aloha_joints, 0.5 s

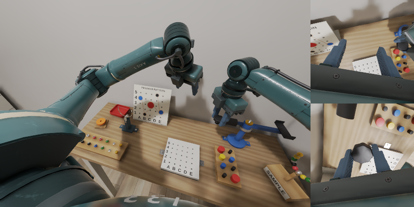R joints 84 4 -76 66 79 -100 -75, 522 18 163, 0 0 -100, -70 -71 0, 38. L joints 77 41 -55 114 -115 102 52, 501 164 268, 49 -7 -87, -15 -99 -1, 62. Torso joints 377. Base. Head 33 39. Camera 101 47 516, 65 42 -63, 55 -84 0
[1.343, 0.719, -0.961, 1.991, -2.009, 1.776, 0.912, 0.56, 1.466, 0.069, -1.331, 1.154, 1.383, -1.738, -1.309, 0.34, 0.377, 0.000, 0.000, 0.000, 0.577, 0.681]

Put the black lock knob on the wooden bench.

[1.349, 0.717, -0.958, 1.988, -2.004, 1.781, 0.911, 0.56, 1.299, 0.047, -1.426, 1.115, 1.273, -1.566, -0.928, 0.25, 0.374, 0.000, 0.000, 0.000, 0.575, 0.681]
